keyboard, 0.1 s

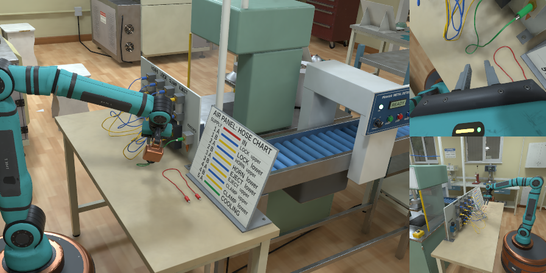R -160 830 1608, -16 87 47, 99 12 10, 30. Camera 984, 2 44 90, 100 -5 0

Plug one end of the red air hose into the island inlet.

> a4 f2 s11 q9
